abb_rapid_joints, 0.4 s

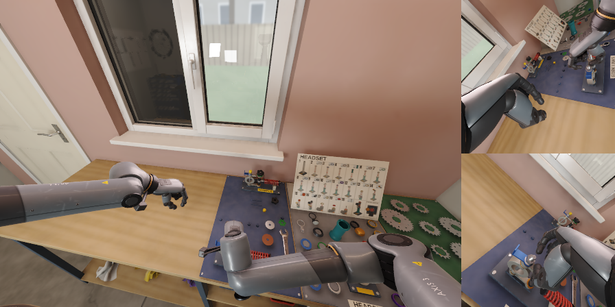R joints 54 33 -94 118 12 -84 103, 418 54 111, 1 1 -100, 99 10 1, 10, tips 17 27 107, 26 64 109, 6 44 75, -13 41 66. L joints 41 105 -61 135 84 -27 3, 468 264 232, 1 -1 -100, -73 68 -1, 3, tips 17 -32 123, 25 -60 125, 6 -44 75, -13 -40 66. Torso joints 764. Base. Camera 135 10 729, 81 12 -58, 15 -99 0
T_ROB_R: MoveAbsJ [54.1,32.5,-94.1,117.6,12.0,-83.7,103.0], vmax, fine, tool0;
T_ROB_R: g_MoveTo 10.2;
T_ROB_R: Set_thumb [17.0,27.3,107.3];
T_ROB_R: Set_index [25.6,64.4,108.5];
T_ROB_R: Set_middle [5.6,43.6,74.8];
T_ROB_R: Set_ring [-13.1,40.6,66.3];
T_ROB_L: MoveAbsJ [40.9,104.6,-61.4,134.9,84.5,-27.0,3.0], vmax, fine, tool0;
T_ROB_L: g_MoveTo 3.2;
T_ROB_L: Set_thumb [17.0,-32.4,123.2];
T_ROB_L: Set_index [24.7,-60.2,124.6];
T_ROB_L: Set_middle [5.6,-43.9,74.6];
T_ROB_L: Set_ring [-13.1,-40.0,66.4];
Set_torso [763.7];
Set_base [0.0,0.0,0.0];

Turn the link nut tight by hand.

T_ROB_R: MoveAbsJ [54.7,27.6,-93.9,114.5,13.0,-85.5,103.3], vmax, fine, tool0;
T_ROB_R: Set_thumb [17.6,28.0,107.3];
T_ROB_R: Set_index [25.5,65.1,108.5];
T_ROB_R: Set_middle [5.6,43.5,74.7];
T_ROB_R: Set_ring [-13.4,40.6,65.8];
T_ROB_L: MoveAbsJ [40.8,105.0,-61.5,134.4,86.4,-26.6,1.1], vmax, fine, tool0;
T_ROB_L: g_MoveTo 3.7;
T_ROB_L: Set_thumb [17.1,-32.8,123.4];
T_ROB_L: Set_index [25.1,-60.2,124.7];
T_ROB_L: Set_middle [5.6,-43.9,74.7];
T_ROB_L: Set_ring [-13.2,-40.2,66.1];
Set_base [0.0,0.0,-0.1];
